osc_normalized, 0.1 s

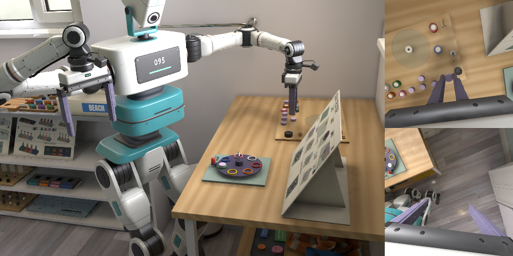R 262 -358 304, 0 0 -100, 0 -100 0, 128. L 389 482 110, 0 0 -100, 40 -92 0, 24. Base. Camera 1287 -889 748, -68 61 -40, 69 72 -7

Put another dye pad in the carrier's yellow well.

[0.000, 0.000, 0.000, 0.000, 0.000, 0.000, -1.00, 0.016, -0.129, 0.045, 0.000, 0.000, 0.000, 0.78, 0.000, 0.000, 0.000]
